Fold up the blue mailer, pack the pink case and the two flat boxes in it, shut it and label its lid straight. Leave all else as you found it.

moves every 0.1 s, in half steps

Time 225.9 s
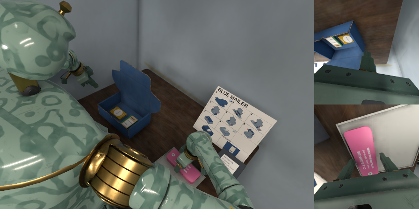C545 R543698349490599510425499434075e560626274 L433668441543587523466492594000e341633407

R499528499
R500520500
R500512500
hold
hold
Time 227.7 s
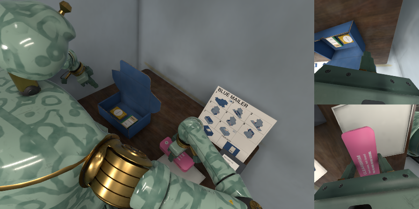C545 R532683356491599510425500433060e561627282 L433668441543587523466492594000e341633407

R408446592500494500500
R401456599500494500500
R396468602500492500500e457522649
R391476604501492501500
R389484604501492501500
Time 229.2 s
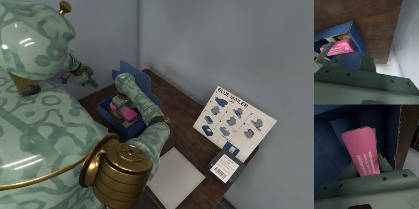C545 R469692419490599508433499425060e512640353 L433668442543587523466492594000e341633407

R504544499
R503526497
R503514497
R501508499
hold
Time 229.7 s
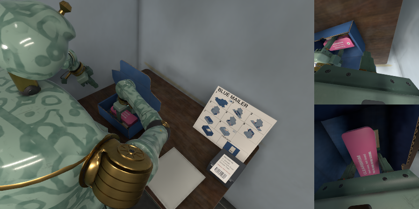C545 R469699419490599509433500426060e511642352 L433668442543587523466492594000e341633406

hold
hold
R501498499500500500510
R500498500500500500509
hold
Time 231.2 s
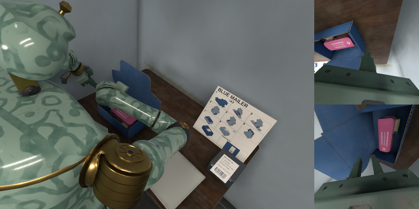C545 R473653411515566574452570447029e528637346 L433668442543587523466492594000e341633406

R524354490542496469472
R530358513528502474500e497452531
R537368534515506479500e494440537
R550402555507508484500
R565452573
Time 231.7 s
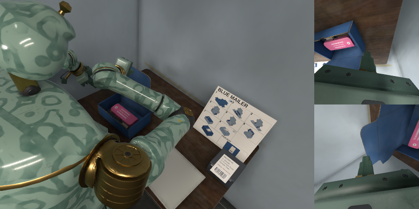C545 R483622418528548583466586462000e530625353 L433668442543587523466492594000e341633407

R568500573
R557532559501500499500
R534540537
R514524517
hold
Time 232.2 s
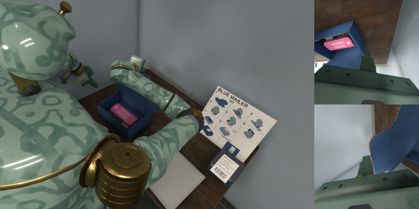C545 R493627429529547583467586462000e536622349 L433668442543587523466492594000e341633407

hold
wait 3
R500500497
hold
R499500499
hold
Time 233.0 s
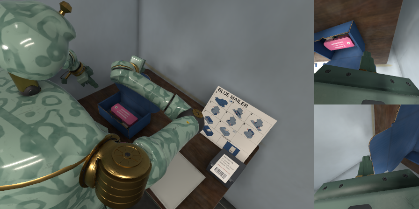C545 R493628429529547583467586462000e537622349 L433668442543587523466492594000e341633407

hold
R499510496
R496520490
R489520483
R482524476
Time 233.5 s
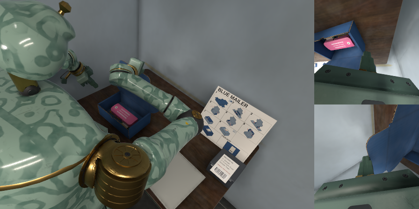C545 R491629427529546584467587464000e536624348 L433668441543587523466492594000e341633407

R474530469
R470538465
R469546463e484532496
R470552465
R472550466
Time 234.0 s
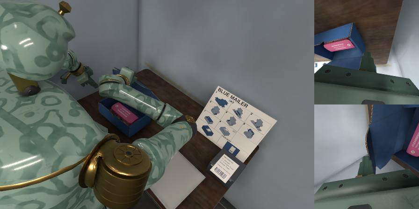C545 R484636419529546584467587463000e532631348 L433668442543587523466492594000e341633407

R474554469
R483562480
R494572494
R513572513e518498487
R520560520e521488493 L501498501501502501534
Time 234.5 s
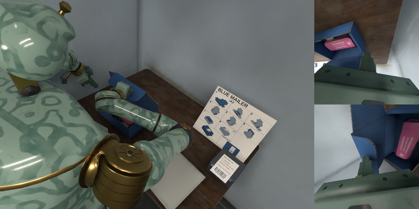C545 R481651415529547583467587463000e531637345 L433668441543587523466492594000e341633407

R501532499 L506482508511514511500
R479508470 L514466517521530521500
R470490453 L521454527528544523500
R476484451497498503500 L527450532528552517500e541498527
R505488446486486520500 L535452538517560506500
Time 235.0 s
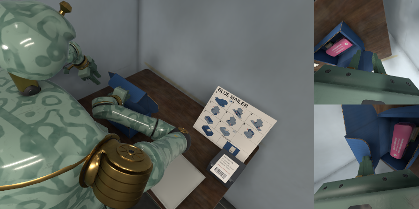C545 R477653409528548583466586462000e529642342 L437660447538588528497471596034e349632412

R538496442472474537500 L544460541500568494500
R568504438465464552500e637460377 L550472544479572485500
R582508438465460561534e630470324 L548478542460572480500
R585508446473464564500e596478310 L541482535456562482500
R585508460482472561500e564470333 L533484527459550487500
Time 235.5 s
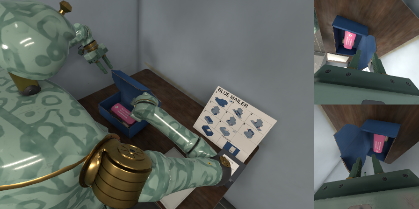C545 R493654394479570568451553431034e556635309 L449652457553583481551487585034e368629422

R588514474487480561500 L523490520467540493500
R592518501489492565500 L513494510482522499500
R592520529490502566500 L503500503494506500500
R571518551489508559500 L497502500
R544512555490510547500
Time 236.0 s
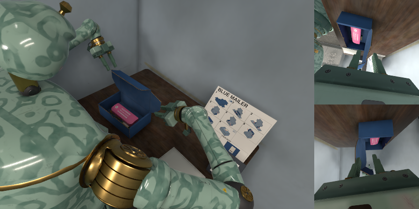C545 R514659396439553560436513424034e560632292 L452651460550576459566498575034e382623426

R518506535493506527500
hold
hold
hold
hold
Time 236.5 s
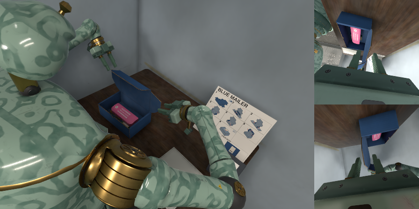C545 R517660401435547560434503425034e558634296 L452651460550576459566498575034e381623426

R483510526499500501500 L506530503499500501500
R469520548494498503500 L509558506497500503500
R470520544 L509554506
R485508524499500501466 L504526504499498501466
L500506500
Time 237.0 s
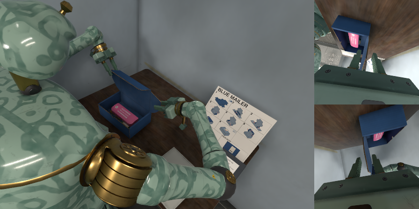C545 R512663409433547558434500425018e555638305 L454660461549576457566500575017e385626425

L500500497
hold
R499500499500504500500 L500500500500498500500
R496500496499520499500 L497500494499482501500
R491502492497538500500 L494500489497462503500
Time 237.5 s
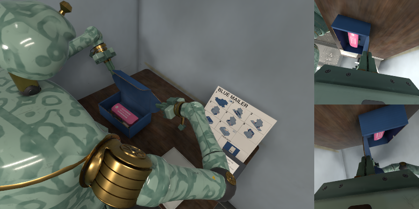C545 R512663408437547562430499429003e556637303 L454660461550577460562500579002e383627424

R486502489494548500500 L491500483499452504500
R480502489496550501500e497510469 L493500482499448504500
R476502490496552501500e466556475 L494498480497444506500
R469502492496560501500e426602486 L496498473499436504500
R466502494497572500500e393626503 L496498467500428503500e431520465
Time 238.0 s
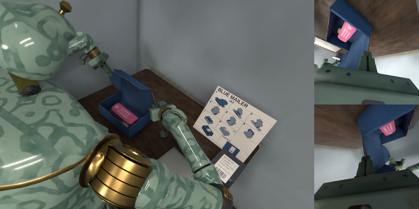C545 R507663406472549582405498469003e550647295 L452660456561578489516502599002e363634418

R465502499499578499500e357628527 L501498465500424500500
R466500506500580497500e328614549 L507500465500424500500
R468500510499582499500e306588561 L514500466499424501500
R466498511499582499500e305554568 L517502466499424501500
R468498513499576496500 L520500472500426503500
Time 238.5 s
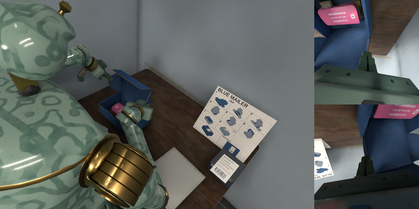C545 R500663407536550579409499542003e506672307 L453660447552579533446500584002e357638413

R472498511501566496500 L518502476503434500500
R473506499516542487500 L506508475514458486500
R473514482530518476500 L489518472528482474500
R472522472538502467500 L476526468538496467500
R474528472541500462500 L473532468542500466500
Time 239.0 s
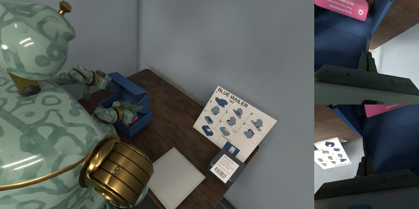C545 R493666405567529569429498570003e491674309 L453663440548562561421502561002e356647405

R477534475541500462500 L474538472544500465500
R480536477539498463500 L477540475541502467500
R487524484527498476500 L486530480527502482500
L494514489511502494500
L500506497
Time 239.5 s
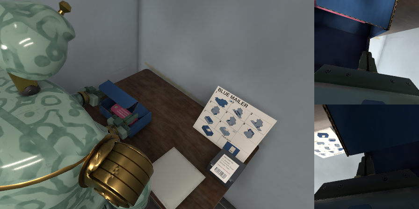C545 R489673400569494572428497569003e495675304 L448670435560530574422503562002e343651390

hold
L500504500500500503514
hold
R499498501
hold
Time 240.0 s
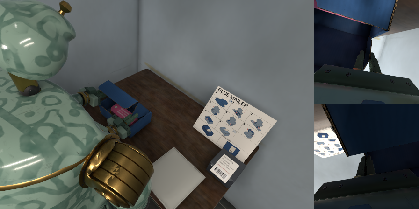C545 R489673400569494572428497569003e495675304 L448670435560531574422503562017e343651390

L499500499
L483492480
L466482461499500501500
L459478476490504516500
L463480506480506534500e478440548
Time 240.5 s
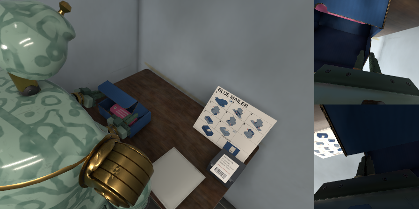C545 R489672400569494572427497569003e495675304 L442668430559535572422501563016e337647389

L472470526476508547500e502438572
L479458524475510557500e527450578
L489444520479516564500e555462583
L499434516482522567500e582466590
L516430510486532568500e602460593
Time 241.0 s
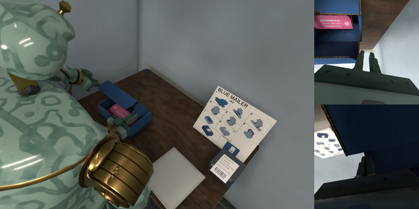C545 R489672401569494572428497569003e495675304 L438656435539572557436477573016e346635409

L530428504489544568540
L548442494490558564540
L565468483487568558540
L572492476479576550539e608466536
L571508472470580544500e602484519
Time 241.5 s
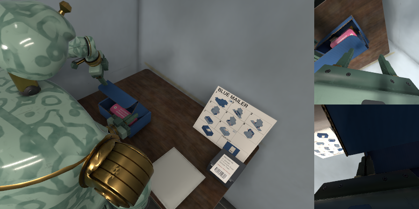C545 R489673401569494572428497569003e495675304 L451646433518593533500467594089e375622426

L564514470463578540500e593482511
L559516472459574535500e589466510
L552514476458564531500e585454508
L544514479459554530500e582450503
L527530484472536520500e555480496
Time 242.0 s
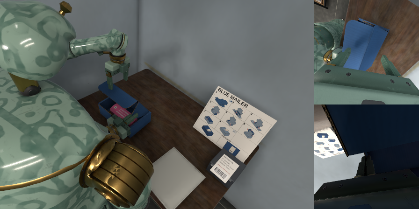C545 R489673401569494572428497569003e495675304 L466650426493600493562510578090e399613428

L507552487487514507474
L493560490
R497498500501500499514 L493548493501500499500
R499498499 L496530496
L499514499
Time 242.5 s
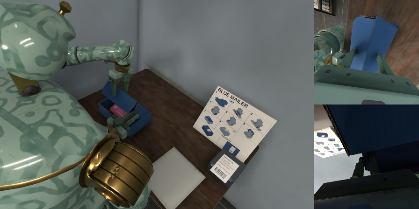C545 R489672401569493572428497569017e495675304 L466661424489599488566517573065e401619426

R489500483493498501500
R473500459487494504500
R467498448486476506500e539502452
R474498452489452506500e597490447
R513498450487438507500e661464437
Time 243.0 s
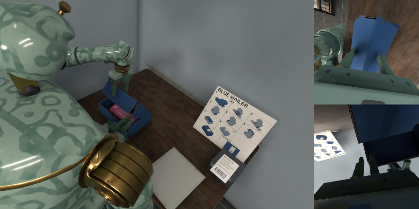C545 R483672392555503583416500555017e504675295 L466662424489599488566516573065e401620425

R558496439482434507500e703422426
R559492449486452506500e662420442
R530494476494478503500
hold
R500498503500500500500
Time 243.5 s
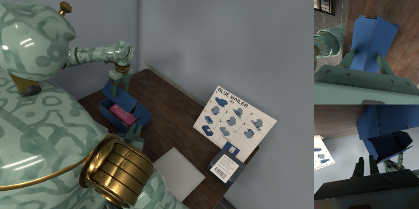C545 R491671382524512596403500524017e533662284 L466662424489599488566516573065e401620426

hold
L501500499501500499490
L496514496517500486500
L490532490539502466486
R499500499 L484544484552502453500e414606462
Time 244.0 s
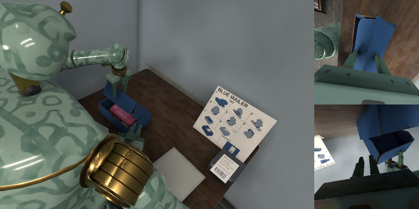C545 R491671382524512596403500524017e534662284 L465665423500600501568499574050e394626424

L486546483552500453500
L487544484547500459500
L487542484538500465500
L487542487532500470500
R501498499499500499510 L490540490528500474507
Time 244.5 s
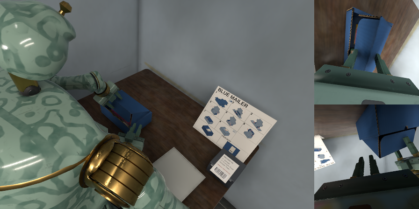C545 R491671382524512596403500524017e534662284 L462676419535586538558449563051e374648411

R518500482494500489500 L490528487506500494500
R545502457490502473500 L486514483476500521515
R569504436483502460500 L484512479462500535500
R582504423477504452500e559432443 L480518475462502535504
R592504413473504445500e562416440 L479526476469500528500
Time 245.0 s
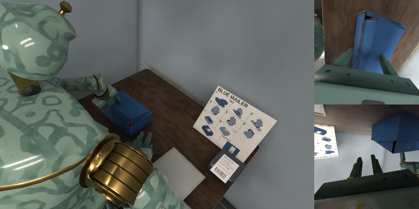C545 R504672370529518594407527524027e543652274 L458681415522595524564468569078e376648412

R600504408472504441500e561402436 L483528483476500521500
R607506401466504438500e552392436 L490526490484500513500
R611506396462506436500e541388442 L494522494
R613506395459510436500e530392450 L497518497
R616506398456514436500 L499514499
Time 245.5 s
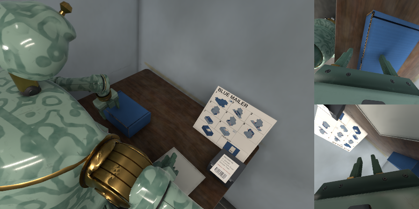C545 R530673344545527585437577509027e555624258 L456687412512598513567482572078e378648412

R617510405455516438500 L499492499
R619512412456518439500 L500466500
R617518433466518449500 L503444520494500500500
R613526457477514463500 L506434542486500497460
R602532488487508479500 L519444575479502496460e513466524
